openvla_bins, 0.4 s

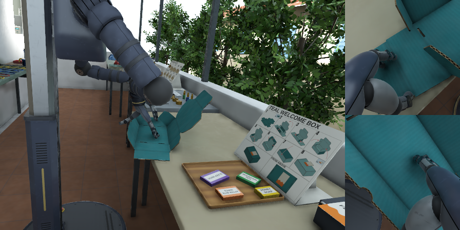R -178 76 1096, -50 86 10, 80 41 44, 96, tips 17 -31 114, 27 144 97, 8 161 92, -18 145 97, -40 123 85. L -175 7 1351, -28 96 3, -96 -27 -6, 77, tips 17 -35 123, 19 -122 116, 4 -132 118, -14 -122 115, -32 -112 97. Base. Camera 1234, 11 -95 -28

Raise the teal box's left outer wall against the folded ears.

124 130 119 129 108 123 255 128 128 128 128 128 128 128 128 128 128 128 128 128 128 128 101 128 118 130 106 122 161 128 128 128 128 128 128 128 129 128 127 128 128 128 128 128 128 128 128
